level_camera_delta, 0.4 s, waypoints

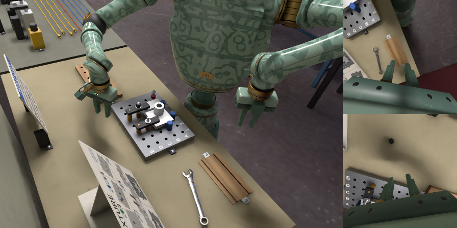R -188 701 712, -1 100 0, -91 -1 41, 33. L 296 570 577, 1 100 0, 100 -1 -8, 27. Base. Camera 1681, 7 69 72, 99 -10 0

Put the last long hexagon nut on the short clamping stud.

R469550412499558500500 L500500500500500500500
